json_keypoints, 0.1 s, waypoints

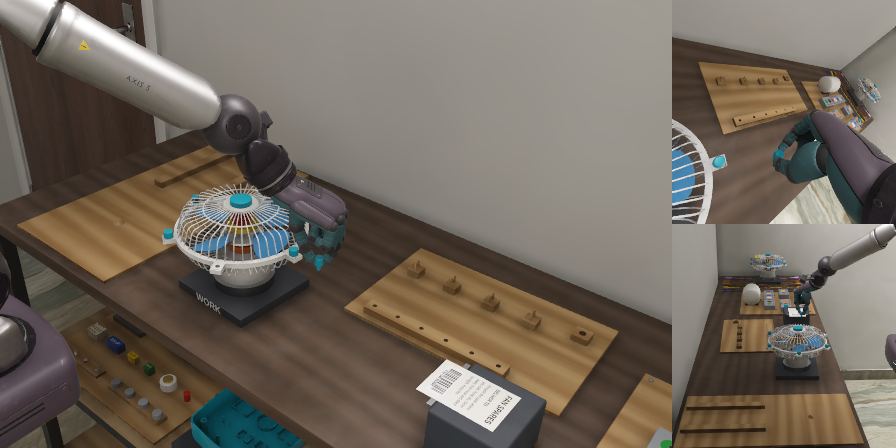R 458 -232 173, 0 0 -100, 62 -78 0, 1, tips 15 36 124, 16 60 125, 7 45 63, -10 43 55, -22 42 51. Base. Camera -213 -782 751, 68 52 -52, 63 -78 3
{"arm": {"points": [457.0, -231.7, 293.4, 451.0, -223.5, 173.4, 464.2, -240.1, 173.5], "thumb": [15.1, 35.9, 124.0], "index": [15.6, 59.7, 125.1], "middle": [7.0, 44.6, 63.1], "ring": [-10.2, 43.3, 55.4], "little": [-21.9, 42.3, 50.7]}, "base": [0.0, 0.0, 0.000]}

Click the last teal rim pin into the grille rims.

{"arm": {"points": [418.9, -150.9, 311.1, 413.1, -142.4, 191.1, 423.6, -159.4, 191.1], "thumb": [16.1, 48.6, 119.7], "index": [17.5, 46.6, 120.5], "middle": [6.9, 44.7, 63.2], "ring": [-10.5, 42.7, 55.6], "little": [-21.5, 42.2, 50.7]}, "base": [0.0, -0.1, 0.000]}
